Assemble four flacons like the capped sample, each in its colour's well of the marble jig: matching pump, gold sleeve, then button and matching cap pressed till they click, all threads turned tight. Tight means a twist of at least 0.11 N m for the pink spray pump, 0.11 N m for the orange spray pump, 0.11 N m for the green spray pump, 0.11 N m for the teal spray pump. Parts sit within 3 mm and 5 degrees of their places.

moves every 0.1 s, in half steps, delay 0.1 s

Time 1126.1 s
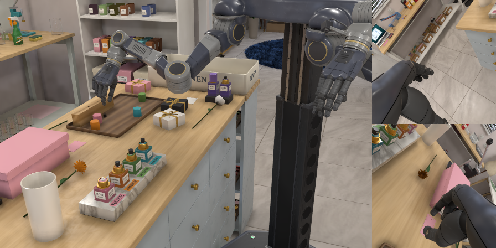C524 R418638628482598504466498406012t515528624i515566625m506543575r490540566l479539559e490610605 L587596493500600500575500566096t515512623i521394624m504394625r487393622l472396602e660599523

R468500625502486508500e436488589
R470500627502488506500e442486595
R470502627502490506500e450486601
R470512623502490508500e460486605
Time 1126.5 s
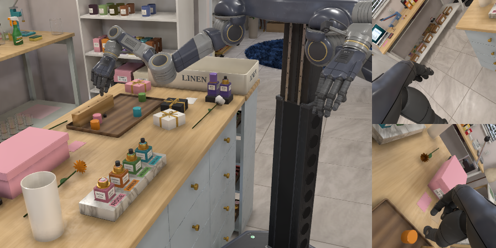C524 R411638656476597504476498403012t515528624i515566625m506543575r490540566l479539559e475608625 L587596493500600500575500566096t515512623i521394624m504394625r487393622l472396602e660599523

R470528619502492508500e472488607
R472552611502494506500
R478574598502494504500
R485592570
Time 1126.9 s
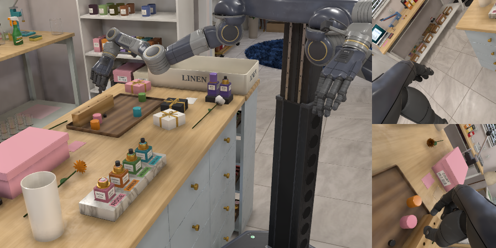C524 R403647681472596503482498402012t515528624i515566625m506543575r490540566l479539559e468606649 L587596493500600500575500566096t515512623i521394624m504394625r487393622l472396602e660599523

R489600544500498502500
R496590522
R500568508
R502536500502500502500
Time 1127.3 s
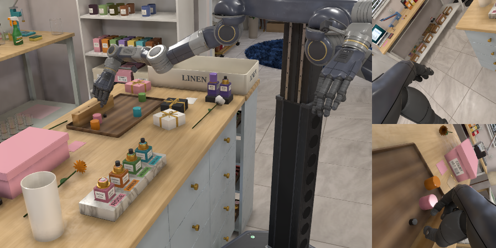C524 R401669690471596502484497401012t515528624i515566625m506543575r490540566l479539559e471611666 L587596493500600500575500566096t515512623i521394624m504394625r487393622l472396602e660599523

R502510500
hold
R502498500
hold
hold
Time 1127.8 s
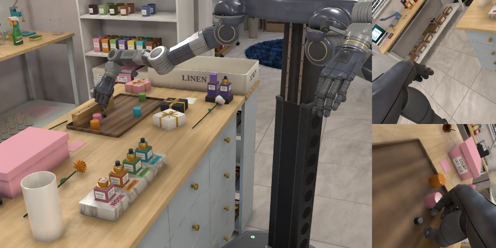C524 R401670690471596503484498401012t515528624i515566625m506543575r490540566l479539559e472611666 L587596493500600500575500566096t515512623i521394624m504394625r487393622l472396602e660599523

R502500498
hold
hold
hold
R504516500
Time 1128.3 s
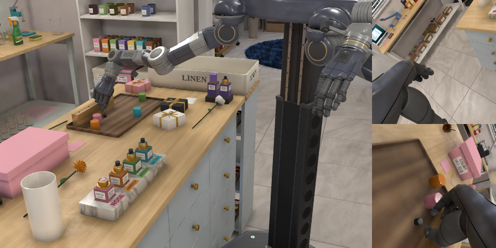C524 R401670690471596503484498401012t515528624i515566625m506543575r490540566l479539559e472612665 L587596493500600500575500566096t515512623i521394624m504394625r487393622l472396602e660599523

R504532500
R502536500
R500530502
R502516502
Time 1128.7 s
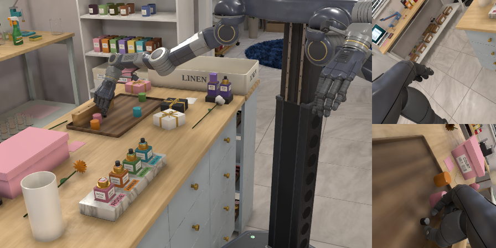C524 R401676689471596503484498401012t515528624i515566625m506543575r490540566l479539559e473613667 L587596493500600500575500566096t515512623i521394624m504394625r487393622l472396602e660599523

hold
hold
Rt500504500i500496500
Rt500505500i500495500
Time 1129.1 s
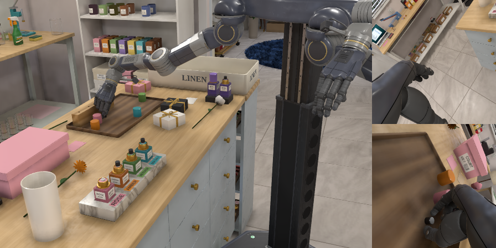C524 R401678690471596503484498401011t515528624i515565625m506543575r490540566l479539559e473614668 L587596493500600500575500566096t515512623i521394624m504394625r487393622l472396602e660599523

Rt500505500i500495500
Rt500504500i501494500
Rt500504500i501494500
Rt500501500i500498500
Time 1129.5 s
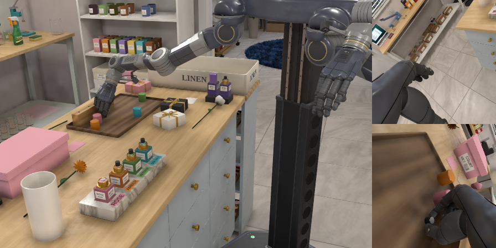C524 R401678690471596503484498401004t515533625i516560626m506543575r490540566l479539559e473614668 L587596493500600500575500566096t515512623i521394624m504394625r487393622l472396602e660599523

Rt500505498i500495498m500500498r500500499l500500499
Rt501508497i501493497m500500497r500500497l500500497
R502494500m500500497
R502466498t501509498i501492498m500500497r500500497e490490480
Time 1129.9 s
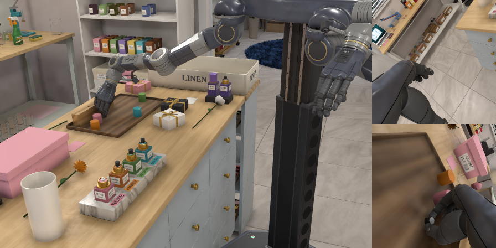C524 R401678690471596503484498401003t515533624i516558625m506543573r490540564l479539558e473614668 L587596493500600500575500566096t515512623i521394624m504394625r487393622l472396602e660599523

R502432492m500500497r500500497l501501498e483482464
R506404478m500500497l501501498
R511392458m500500497r500500497l501501498
R515400430500502500500t501508498m500500497l500500498
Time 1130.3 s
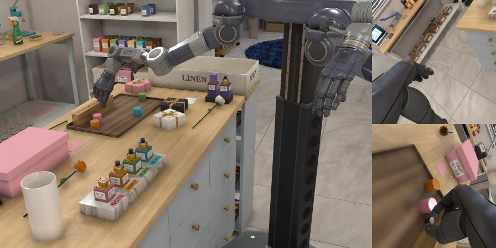C524 R402662686470595503484498401002t515534624i516559626m506544569r490540561l479540555e470611660 L587596493500600500575500566096t515512623i521394624m504394625r487393622l472396602e660599523

R518418406
R520444388m500500497r500501498l500501498e514500392
R524468378e526506390
R524486372498502498500e538514397
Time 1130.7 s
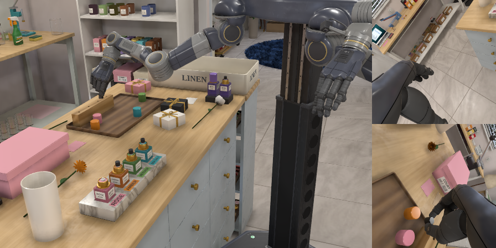C524 R406646664470595503483498401002t515533624i516559626m507544566r490540558l479541553e471610639 L587596493500600500575500566096t515512623i521394624m504394625r487393622l472396602e660599523

R524496372m500501499r499502499e548516401
R524498374500502500500e556514407
R524500374500502500500e562514415
R524500372e563510425
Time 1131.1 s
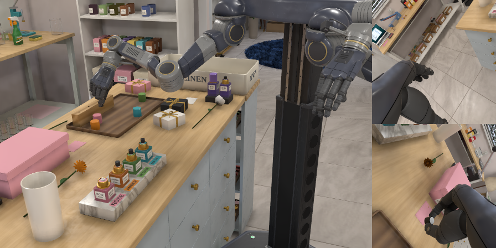C524 R411645636470595504481498402003t515534624i516559626m507545565r490542557l479542552e481613617 L587596493500600500575500566096t515512623i521394624m504394625r487393622l472396602e660599523

R522500372498502500500e565508433
R522500374e567504439
R524500374500502500500e565502447
R524498374500502500500e563500455
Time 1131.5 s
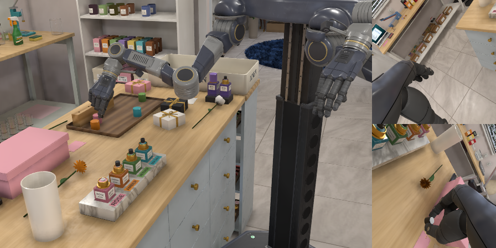C524 R416645607471596504480498402003t515534624i516559626m507545565r490542557l479542552e496615601 L587596493500600500575500566096t515512623i521394624m504394625r487393622l472396602e660599523

R522498374500502500500e559498461
R522498374498502500500e553494467
R522498374498502500500e549492473
R522500376500502500500e542488477
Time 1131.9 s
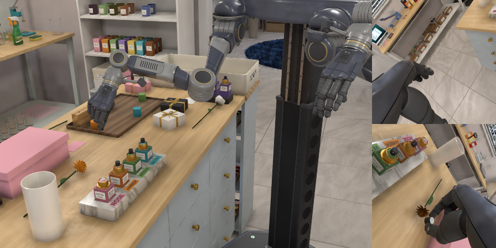C524 R422645578471596504478498402003t515534624i516559626m507545565r490542557l479542552e510614592 L587596493500600500575500566096t515512623i521394624m504394625r487393622l472396602e660599523

R522500376500502500500e534484479
R522498374
R524498374498502502500
R524498374
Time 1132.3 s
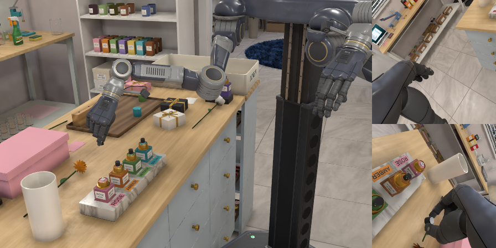C524 R427645549472596505477499403003t515534624i516559626m507545565r490542557l479542552e517611588 L587596493500600500575500566096t515512623i521394624m504394625r487393622l472396602e660599523

R522500376500502500500
R520504382e478462494
R518510394498502500500
R514518420
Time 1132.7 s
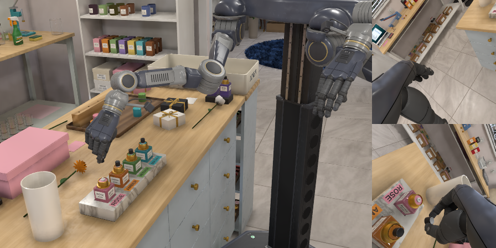C524 R432646522472596506475499403003t515534624i516559626m507545565r490542557l479542552e516605586 L587596492500600500575500566096t515512623i521394624m504394625r487393622l472396602e660599523

R507526454
R502518482
hold
hold
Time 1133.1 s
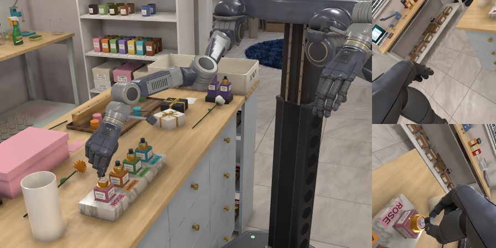C524 R434651512472596506475498403003t515534624i516559626m507545565r490542557l479542552e509601587 L587596493500600500575500566096t515512623i521394624m504394625r487393622l472396602e660599523

hold
hold
hold
hold
R500498508
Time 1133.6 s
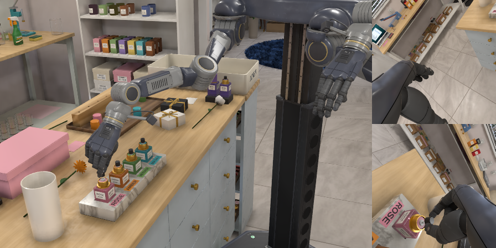C524 R434650512472596505475498403003t515534624i516559626m507545565r490542557l479542552e510601587 L587596492500600500575500566096t515512623i521394624m504394625r487393622l472396602e660599523

R500498508
hold
hold
R500504506498500500500
R502508506496500500500
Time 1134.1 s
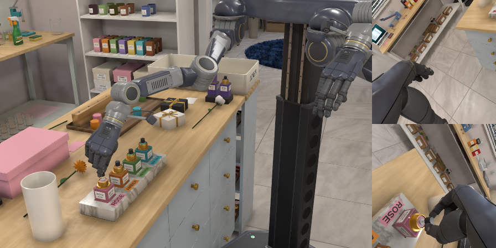C524 R433651512472596505475498403003t515534624i516559626m507545565r490542557l479542552e510601587 L587596493500600500575500566096t515512623i521394624m504394625r487393622l472396602e660599523

R502506506496500500500
R502504504
R500502504
R500504504
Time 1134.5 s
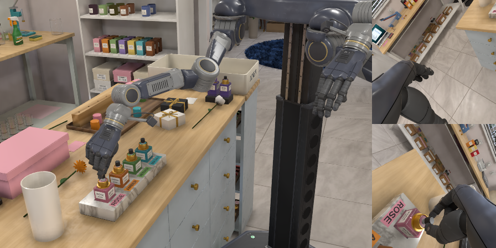C524 R434652512472596503475496403003t515534624i516559626m507545565r490542557l479542552e511603587 L587596493500600500575500566096t515512623i521394624m504394625r487393622l472396602e660599523

R500504504
R502504504
hold
hold
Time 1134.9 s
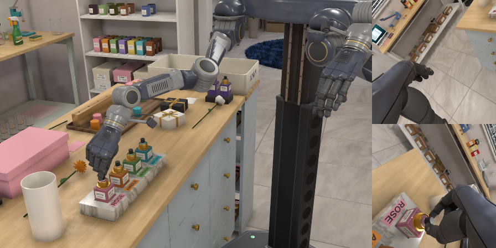C524 R434653512472596503475496403003t515534624i516558626m507545565r490542557l479542552e511604587 L587596493500600500575500566096t515512623i521394624m504394625r487393622l472396602e660599523

Rt501506499i501494498
Rt500502499i500498499
Rt500499500i500501500
Rt500498500i500502500
Rt500497500i499503500
